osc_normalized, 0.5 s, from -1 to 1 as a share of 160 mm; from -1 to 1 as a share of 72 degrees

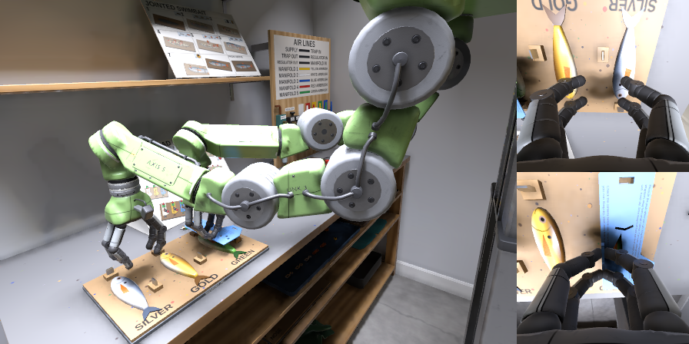R 526 170 68, -1 -3 -100, -10 -99 3, 0, tips 18 -6 146, 18 7 146, -18 4 145, -18 -5 145. L 566 343 88, 0 0 -100, 10 100 0, 50, tips 19 33 146, 18 -33 146, -18 -33 147, -18 33 146. Base. Camera -3 630 439, 58 -76 -29, -81 -59 -6

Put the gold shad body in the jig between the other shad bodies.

[-0.001, -0.003, -0.014, 0.002, -0.002, 0.000, 1.00, 0.000, 0.000, 0.000, 0.000, 0.000, 0.000, 0.000, 0.000, 0.000, 0.000, 0.000, 0.000, -0.003, 0.013, 0.007, 0.000, 0.000, 0.000, 0.20, 0.000, 0.000, 0.000, 0.000, 0.000, 0.000, 0.000, 0.000, 0.000, 0.000, 0.000, 0.000, 0.000, 0.000, 0.000]
